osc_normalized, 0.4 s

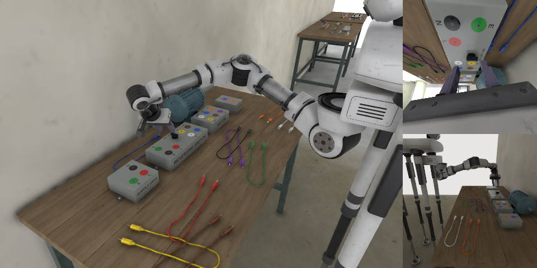R 806 49 132, 4 -59 -80, 96 24 -13, 44. Base. Camera 232 741 646, 44 -73 -52, -86 -52 0

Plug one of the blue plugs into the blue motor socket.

[0.384, -0.254, -0.241, -0.171, 0.028, -0.335, 0.19, 0.000, 0.000, 0.000]
